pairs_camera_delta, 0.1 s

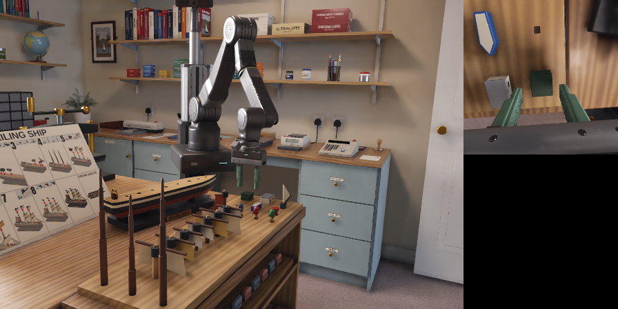R 55 103 1308, -2 98 18, -89 -10 45, 50. Base. Camera 403, 3 -98 -18

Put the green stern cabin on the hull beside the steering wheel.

position x=-1 y=+4 z=+1
